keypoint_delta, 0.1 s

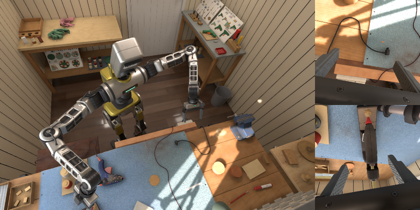R -286 932 33, -35 86 -38, 75 1 -66, 80. L 319 921 525, 15 84 -53, -96 0 -27, 110. Base. Camera 2030, 7 83 56, 100 -9 0

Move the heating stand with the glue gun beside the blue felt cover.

R480513458498501517482499501 L500500500 B500500500
